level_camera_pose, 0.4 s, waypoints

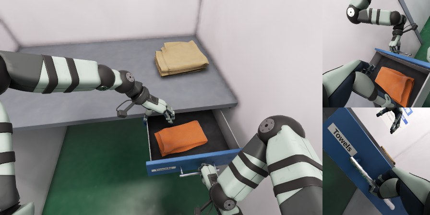R 163 661 227, -7 89 46, -13 -46 88, 0, tips 13 34 104, 17 41 105, 4 39 101, -11 40 102. L -11 479 355, 5 100 1, -100 5 7, 81, tips 13 11 103, 18 -88 105, 3 -90 106, -11 -90 102. Base. Head 6 49. Camera 1373, 0 75 66, 100 0 0
R541665307493589546487454588000t500500500i500500500m500500500r500500500 L497620339505600501400505507081t500500500i500500500m500500500r500500500 B500500500 E500500

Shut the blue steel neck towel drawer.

R539664314494588547487453587001t504527486i499484492m500496497r501499499 L490615339507600502401507493081t500500501i500499500m500501500
